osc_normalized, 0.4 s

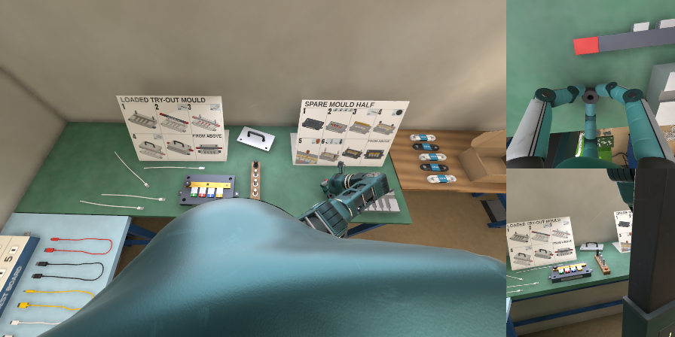R 293 -411 15, 0 0 -100, -80 -60 0, 20, tips 0 -18 151, 15 9 151, -16 9 151. Base. Camera 92 -16 821, 45 -11 -89, -24 -97 0

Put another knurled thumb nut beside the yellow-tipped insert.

[0.000, -0.002, 0.015, 0.000, 0.000, 0.000, 0.94, 0.000, 0.000, 0.000, 0.000, 0.000, 0.000, 0.000, 0.000, 0.000, 0.000, 0.000, 0.000]
